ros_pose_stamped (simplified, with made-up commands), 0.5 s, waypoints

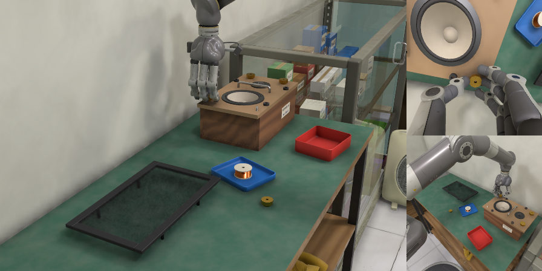R 731 -243 148, 0 3 -100, 7 100 3, 24, tips 0 -22 175, 30 15 177, 0 25 178, -30 13 176. Base. Camera 378 1218 683, 22 -88 -41, -97 -24 -1
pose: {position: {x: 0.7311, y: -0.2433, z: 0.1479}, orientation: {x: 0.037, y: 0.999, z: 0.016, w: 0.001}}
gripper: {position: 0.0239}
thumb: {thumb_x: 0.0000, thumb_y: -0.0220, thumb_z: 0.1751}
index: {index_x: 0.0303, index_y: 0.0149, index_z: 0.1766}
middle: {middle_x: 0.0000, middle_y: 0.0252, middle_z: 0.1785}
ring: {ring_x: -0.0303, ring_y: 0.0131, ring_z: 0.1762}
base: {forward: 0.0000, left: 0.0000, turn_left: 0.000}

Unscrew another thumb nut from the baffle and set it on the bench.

pose: {position: {x: 0.7318, y: -0.2424, z: 0.1487}, orientation: {x: -0.049, y: 0.999, z: 0.016, w: 0.000}}
gripper: {position: 0.0093}
thumb: {thumb_x: 0.0000, thumb_y: -0.0160, thumb_z: 0.1731}
index: {index_x: 0.0303, index_y: 0.0157, index_z: 0.1767}
middle: {middle_x: 0.0000, middle_y: 0.0172, middle_z: 0.1764}
ring: {ring_x: -0.0303, ring_y: 0.0133, ring_z: 0.1762}
